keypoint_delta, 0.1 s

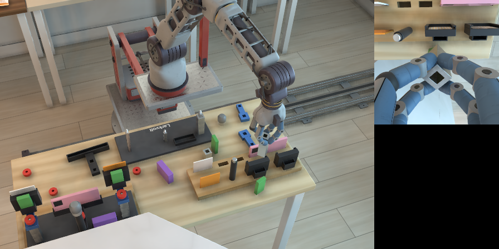R 247 1068 918, 0 100 -1, 94 0 33, 0, tips 19 -6 146, 18 8 146, -18 7 146, -18 -7 146. Base. Camera 1311, 0 74 67, 100 0 0

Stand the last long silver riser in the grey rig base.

R439493516498500504499500500t499512494i500483491m500482490r500519490 B500500500
